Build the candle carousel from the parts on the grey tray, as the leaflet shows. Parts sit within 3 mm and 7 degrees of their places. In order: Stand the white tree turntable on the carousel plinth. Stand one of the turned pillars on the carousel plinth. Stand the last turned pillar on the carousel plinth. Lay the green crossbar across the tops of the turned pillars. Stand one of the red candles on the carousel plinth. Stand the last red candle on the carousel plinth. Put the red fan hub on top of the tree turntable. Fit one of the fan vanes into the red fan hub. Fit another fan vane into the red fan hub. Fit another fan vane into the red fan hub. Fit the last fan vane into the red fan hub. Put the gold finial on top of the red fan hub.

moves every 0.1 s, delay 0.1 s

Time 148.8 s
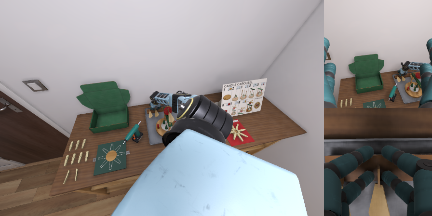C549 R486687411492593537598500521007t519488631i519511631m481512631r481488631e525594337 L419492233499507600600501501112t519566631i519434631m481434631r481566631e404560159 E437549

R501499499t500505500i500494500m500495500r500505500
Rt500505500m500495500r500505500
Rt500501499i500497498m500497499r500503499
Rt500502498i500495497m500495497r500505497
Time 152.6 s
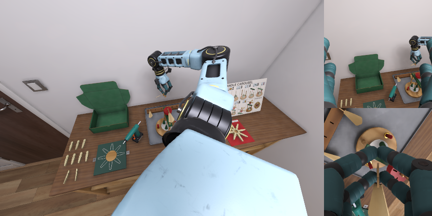C549 R508621388528596490568473432000t519493630i519506630m481508631r481492631e550549346 L419492233499507600600501501112t519566631i519434631m481434631r481566631e403560159 E437549

R496500471492523495500
R495500471492523495500
R494502470492524495500
R494506470492524496500
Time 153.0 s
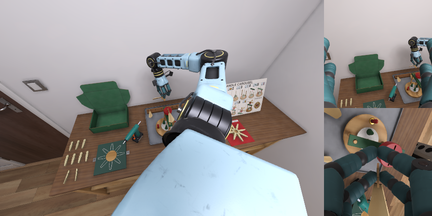C549 R506621379529593475547464420000t519493630i519506630m481508631r481492631e550553346 L419492233499507600600501501112t519566631i519434631m481434631r481566631e403560159 E437549

R494512471492523496500
R496520477494518497500
R498525484495512498500
R499521491
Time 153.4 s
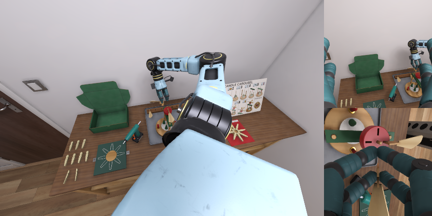C549 R504624370525589461525455414000t519493630i519506630m481508631r481492631e549555347 L419492233499507600600501501112t519566631i519434631m481434631r481566631e403560159 E437549

hold
R500505497500501500500
hold
R501499498
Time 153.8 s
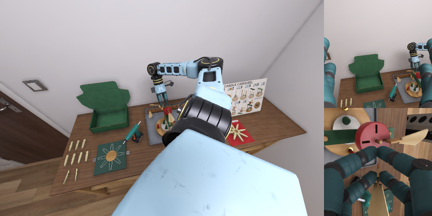C549 R504630368524587458520453414000t519493630i519506630m481508631r481492631e549559346 L419492233499507600600501501112t519566631i519434631m481434631r481566631e404560159 E437549

hold
R502499499
R507501499501501501500
R513502499501502502500
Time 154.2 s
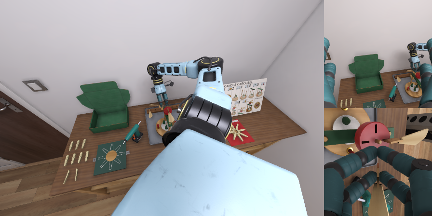C549 R504630368523588458519453414000t519493630i519506630m481508631r481492631e549559346 L419492233499507600600501501112t519566631i519434631m481434631r481566631e403560159 E437549

R516503499502502503500
R516502498
R512502499502501502500
R507502499501501501500
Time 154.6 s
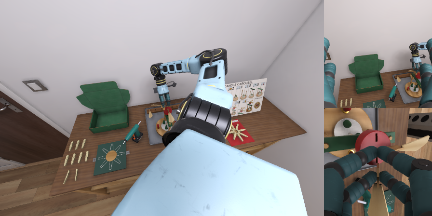C549 R508631368521589459519455413000t519493630i519506630m481508631r481492631e550550346 L419492233499507600600501501112t519566631i519434631m481434631r481566631e403560159 E437549

R504502499
R502501498503500501500
R502500496509500502500
R502498493517500503500
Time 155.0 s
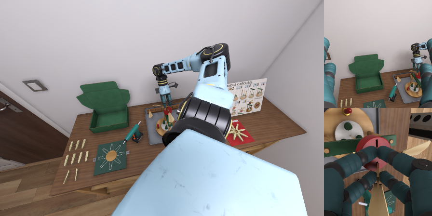C549 R509632368520589459519456412000t519493630i519506630m481508631r481492631e550547346 L419492233499507600600501501112t519566631i519434631m481434631r481566631e403560159 E437549

R503497491522500505500
R504496489524500505500
R505497489525500506500
R505498490524500505500
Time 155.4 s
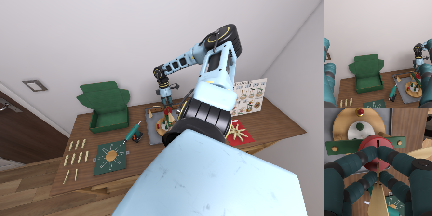C549 R510632367516596479520476405000t519493630i519506630m481508631r481492631e551533343 L419492233499507600600501501112t519566631i519434631m481434631r481566631e403560159 E437549

R503498491520500502500
R501498493516500498500
R499499495511500493500
R497499496507500489500
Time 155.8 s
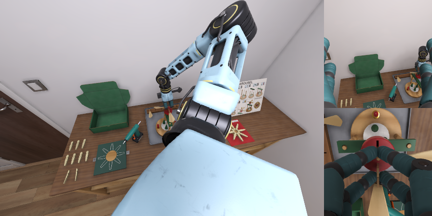C549 R511631365514599502521499402000t519493630i519506630m481508631r481492631e550521339 L419492233499507600600501501112t519566631i519434631m481434631r481566631e403560160 E437549

R495500497505501485500
R494500498504501485500
R495501498503501488500
R497502498
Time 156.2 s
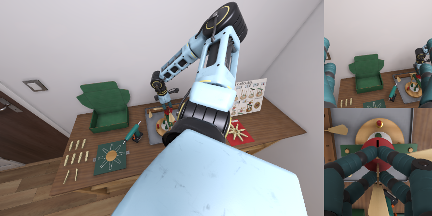C549 R510631365527596509521503402000t519493630i519506630m481508631r481492631e545524342 L419492233499507600600501501112t519566631i519434631m481434631r481566631e404560159 E437549

R499502498
hold
hold
hold
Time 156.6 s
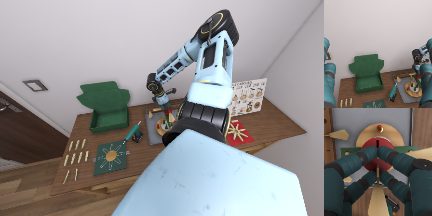C549 R509632364533594510520503402000t519493630i519506630m481508631r481492631e544527343 L419492233499507600600501501112t519566631i519434631m481434631r481566631e404560159 E437549

hold
R500502499
R500504499
R500506499
R500505499
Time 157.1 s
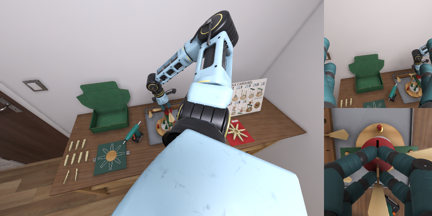C549 R509632364533594510520503402000t519493630i519506630m481508631r481492631e544527344 L419492233499507600600501501112t519566631i519434631m481434631r481566631e404560159 E437549

hold
R501501499
hold
hold
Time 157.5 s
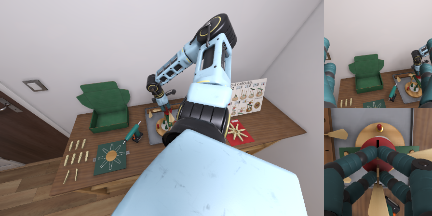C549 R509634364533594510520503402000t519493630i519506630m481508631r481492631e544529344 L419492233499507600600501501112t519566631i519434631m481434631r481566631e404560159 E437549

hold
Rt500500499i500498499m500497499r500503499
Rt500496500i500504500m500502499r500498499
Rt500492501i500510501m500507500r500493500
Rt500491501i500511501m500508500r500492500
Rt500494501m500507501
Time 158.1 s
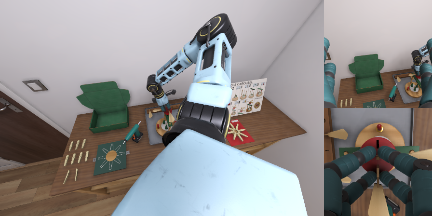C549 R509634364533594510520503402004t519489630i519509630m481510630r481490630e544529344 L419492233499507600600501501112t519566631i519434631m481434631r481566631e404560159 E437549

Ri500504500
Ri500501500
hold
R501494499
R501483499t500501500
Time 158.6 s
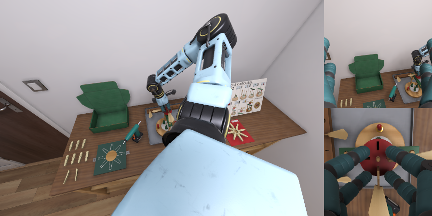C549 R509634364533594510520503402018t519483631i519517631m481517631r481484631e544529344 L419492233499507600600501501112t519566631i519434631m481434631r481566631e404560159 E437549

R503473502500496500500
R509467509500490500500
R515471516500484499500
R520481521500479499500
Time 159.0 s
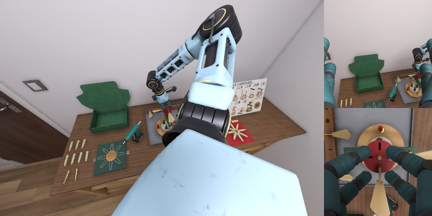C549 R509628365532594511524503403017t519484631i519517631m481517631r481483631e544523341 L419492233499507600600501501112t519566631i519434631m481434631r481566631e404560159 E437549

R522491525500477499500
R523496527500475499500
R522499527500475499500
R521502527501475499500
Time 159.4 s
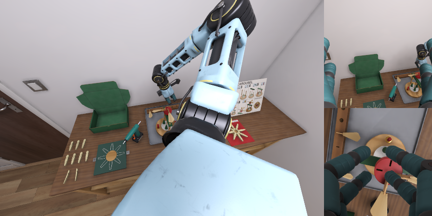C549 R515623373529594518546503411017t519484631i519517631m481517631r481483631e547517337 L419492233499507600600501501112t519566631i519434631m481434631r481566631e403560160 E437549

R519506527501474499500
R516510527501474499500
R513515527501474499500
R509520528501475499500
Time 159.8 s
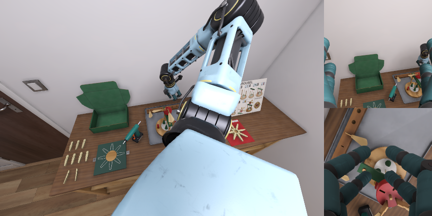C549 R521625382524594526569502427017t519484631i519517631m481517631r481483631e548516336 L419492233499507600600501501112t519566631i519434631m481434631r481566631e403560159 E437549

R506526528501475499500
R503531528501475499500
R500536528501474499500
R496540529501474499500
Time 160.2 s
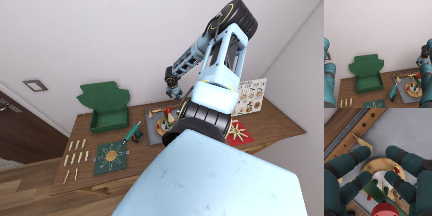C549 R523632391517593532586502449017t519484631i519517631m481517631r481483631e549522339 L419492233499507600600501501112t519566631i519434631m481434631r481566631e403560159 E437549

R493544529501474500500
R490548530501475500500
R488552530501475500500
R487555530501475500500
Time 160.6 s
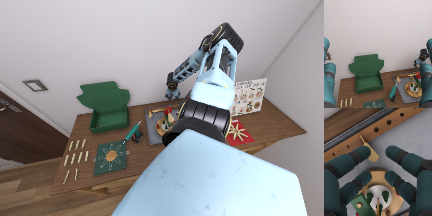C549 R521646401508593536597501475017t519484631i519517631m481517631r481483631e550536344 L419492233499507600600501501112t519566631i519434631m481434631r481566631e403560159 E437549

R486556530501475500500
R486557530502475500500
R487553526502477500500
R489545520501481499500
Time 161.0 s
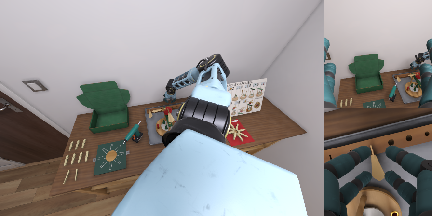C549 R516663411499593536600501502017t519484631i519517631m481517631r481483631e551560345 L419492233499507600600501501112t519566631i519434631m481434631r481566631e403560159 E437549

R491533513501487499500
R494519506501492500500
hold
hold
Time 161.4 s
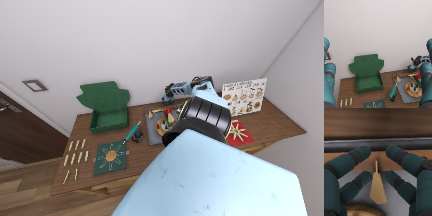C549 R513675417493593536598500520017t519484631i519517631m481517631r481483631e546578342 L419492233499507600600501501112t519566631i519434631m481434631r481566631e403560159 E437549

hold
hold
hold
R500505499
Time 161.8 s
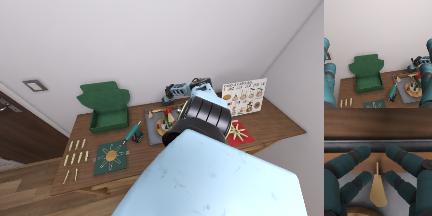C549 R513676417492593537598500521017t519484631i519517631m481517631r481483631e545579342 L419492233499507600600501501112t519566631i519434631m481434631r481566631e403560159 E437549

R500512499
R500520499
R500526499
R500526499
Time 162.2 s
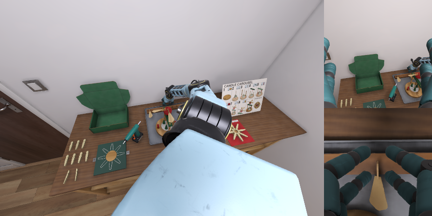C549 R513679417492593537598500521017t519484631i519517631m481517631r481483631e543582341 L419492233499507600600501501112t519566631i519434631m481434631r481566631e403560159 E437549

R500522498
R500514498
hold
hold
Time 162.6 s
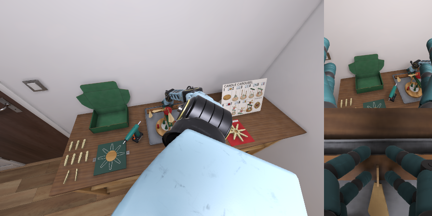C549 R513686417492593537598500521017t519484631i519517631m481517631r481483631e537589339 L419492233499507600600501501112t519566631i519434631m481434631r481566631e404560159 E437549

hold
hold
Rt500505500i500495500m500495500r500504500
hold
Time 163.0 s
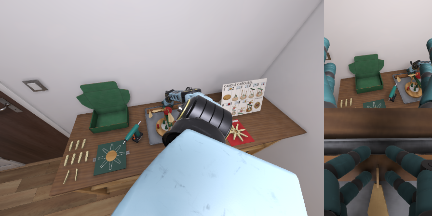C549 R513687417492593537598500521016t519484631i519517631m481517631r481484631e536590339 L419492233499507600600501501112t519566631i519434631m481434631r481566631e403560159 E437549

R500499498t500505500i500495500m500495500
Rt500505500i500495500m500495500r500504501
Rt500505500i500495500m500495500r500504501
Rt500505500i500495500m500495500r500505500
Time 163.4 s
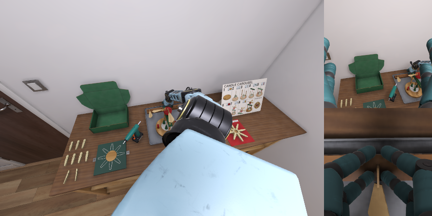C549 R513687417492593537598500521003t519491631i519510631m481510631r481488631e536590339 L419492233499507600600501501112t519566631i519434631m481434631r481566631e404560159 E437549

Rt500504500i500495500m500494500r500506500
Rt500501499i500499499m500498499r500502499
Rt500504498i500494497m500494497r500507497
Rt500503498i500495497m500495497r500505497
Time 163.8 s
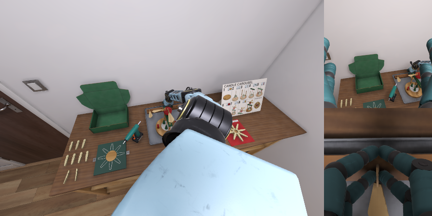C549 R513687417492593537598500521000t519494631i519508631m481508632r481491632e536590339 L419492233499507600600501501112t519566631i519434631m481434631r481566631e403560159 E437549

hold
hold
hold
hold
R500487499
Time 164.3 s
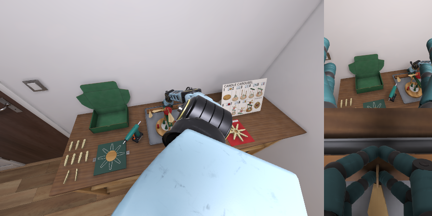C549 R513687417492593537598500521000t519494631i519507631m481507631r481491631e536590339 L419492233499507600600501501112t519566631i519434631m481434631r481566631e403560159 E437549

R500474499
R501455500
R501441499
R501431498
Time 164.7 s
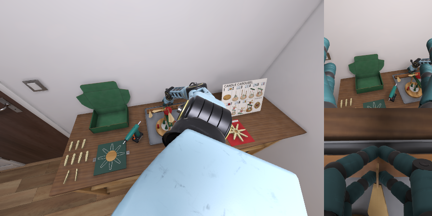C549 R513679418492592537598500521000t519494631i519507631m481507631r481491631e542584341 L419492233499507600600501501112t519566631i519434631m481434631r481566631e404560159 E437549

R500426497t500502499i500496498
R500424496
R501423495498498500500
R504425491496494500500
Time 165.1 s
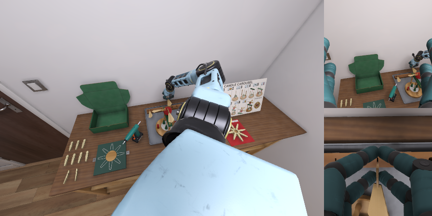C549 R513657418492592538598500521000t519494631i519507630m481507631r481491631e550563345 L419492233499507600600501501112t519566631i519434631m481434631r481566631e403560159 E437549

R509429487495489500500i500497499
R515441482493484501500
R520454479492480501500t500502499
R522469478491478502500
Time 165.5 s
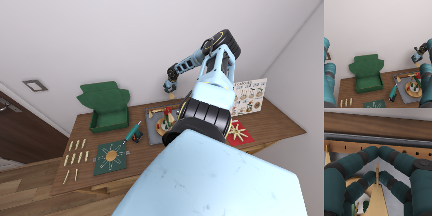C549 R515636414488594532595501533000t519494631i519507631m481507631r481491631e551538344 L419492233499507600600501501112t519566631i519434631m481434631r481566631e404560159 E437549

R522481478490476502500
R521490477490476502500
R518495477490475501500
R515497477490475501500
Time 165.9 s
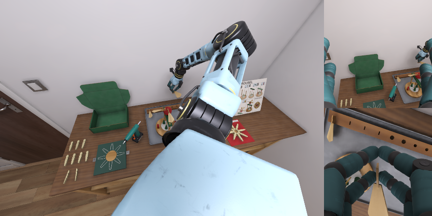C549 R522630407480596518584507554000t519494630i519507631m481507631r481491631e556532340 L419492233499507600600501501112t519566631i519434631m481434631r481566631e403560159 E437549

R511498476490475502500
R508498476491476502500
R506498475491476502500
R503499476491476501500
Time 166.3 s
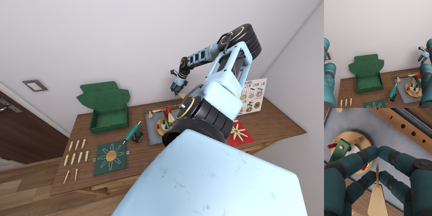C549 R525630399476597503566514574000t519494630i519507631m481507631r481491631e560533338 L419492233499507600600501501112t519566631i519434631m481434631r481566631e403560159 E437549

R501499476491476501500
R498499476490476501500
R495499475490476501500
R493499475490476501500
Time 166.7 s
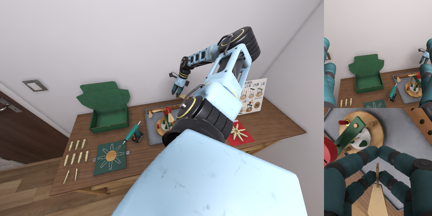C549 R525630392477596487545523586000t519494630i519507631m481507631r481491631e561535338 L419492233499507600600501501112t519566631i519434631m481434631r481566631e403560159 E437549

R492499475491476501500
R491500474491476501500
R490500474491476501500
R489499474491476501500
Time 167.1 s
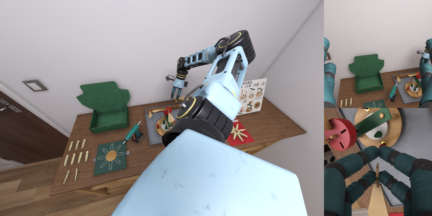C549 R523630384481594472521532592000t519494630i519507631m481507631r481491631e560537339 L419492233499507600600501501112t519566631i519434631m481434631r481566631e403560159 E437549

R488499475491476501500
R487499475491477501500
R486500476491479501500
R488500479492481501500
